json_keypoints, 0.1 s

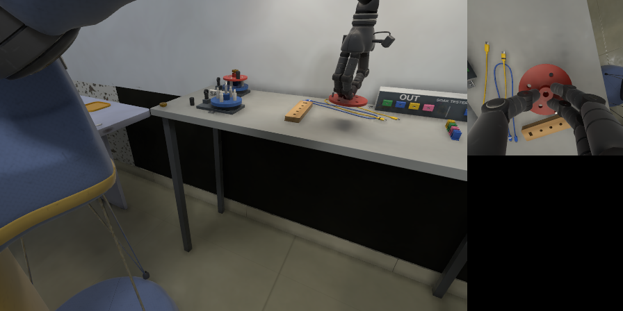R 817 -361 957, 0 0 -100, -99 16 0, 15, tips 0 -21 176, 15 19 178, -15 14 178. Base. Camera 34 -637 1152, 62 62 -48, 70 -71 -2
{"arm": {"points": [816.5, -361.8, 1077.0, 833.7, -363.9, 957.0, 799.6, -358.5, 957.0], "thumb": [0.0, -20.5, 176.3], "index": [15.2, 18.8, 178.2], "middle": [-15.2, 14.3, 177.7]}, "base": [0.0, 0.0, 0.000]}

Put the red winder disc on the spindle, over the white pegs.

{"arm": {"points": [810.6, -343.6, 1108.2, 820.6, -344.1, 988.2, 800.1, -342.9, 988.2], "thumb": [0.0, -3.1, 168.8], "index": [15.2, 3.5, 172.7], "middle": [-15.2, 0.4, 171.8]}}
